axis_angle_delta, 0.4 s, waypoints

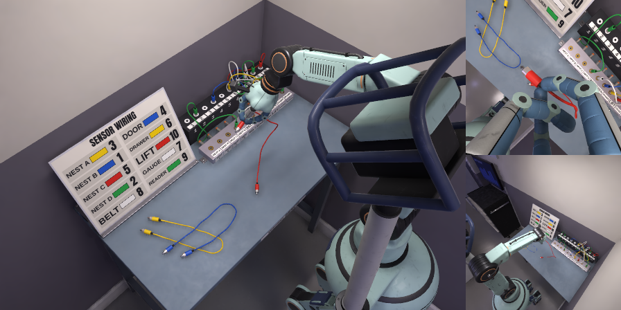R 443 68 333, 31 28 -91, 31 -93 -18, 14, tips 0 28 101, 8 0 141, -8 0 142. Base. Camera -89 673 1240, 41 -43 -80, -72 -70 0

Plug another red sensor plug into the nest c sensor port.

position: 7.2 -4.2 -7.5; rotation: -0.93 -0.25 0.26 24.6; gripper: 0.0; thumb: 0.0 0.0 0.0; index: -1.1 -0.1 -0.5; middle: 1.2 -0.2 -0.7
base: 0.0 0.0 0.0
